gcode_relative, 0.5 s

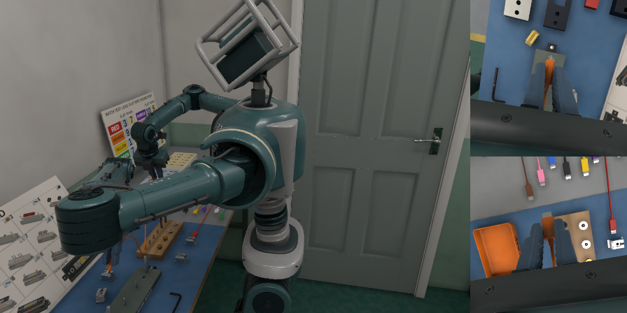R 413 -161 205, 1 -37 -93, -100 -1 0, 15. L 326 298 206, 1 37 -93, 100 0 0, 10. Base. Camera -91 879 711, 19 -92 -36, -98 -20 0

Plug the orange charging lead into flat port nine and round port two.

T1 G91 G1 X0.0 Y0.0 Z0.0 A0.0 B0.0 C0.0 S0.0
T2 G91 G1 X0.0 Y0.0 Z0.0 A0.0 B0.0 C0.0 S0.0
M100 (base) 3.3 -37.4 -0.1
